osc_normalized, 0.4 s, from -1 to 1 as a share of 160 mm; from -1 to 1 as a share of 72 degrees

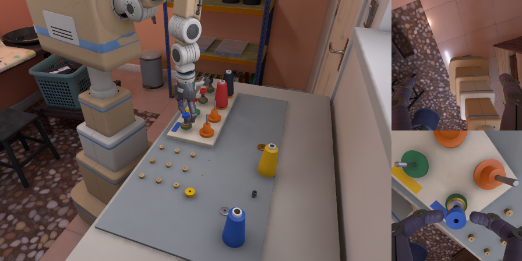R -60 -530 937, 0 0 -100, -51 -86 0, 35, tips 0 -26 130, 0 25 130. L 454 134 1057, 0 0 -100, 0 -100 0, 126, tips 0 75 146, 0 -74 147. Base. Camera -696 -1009 1480, 66 45 -60, 57 -82 0

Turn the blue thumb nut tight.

[-0.006, 0.001, -0.002, 0.001, 0.001, -0.009, 0.61, 0.000, 0.031, 0.000, 0.000, -0.031, -0.001, 0.000, 0.000, 0.000, 0.000, 0.000, 0.000, -1.00, 0.000, 0.000, 0.000, 0.000, 0.000, 0.000, 0.000, 0.000, 0.000]
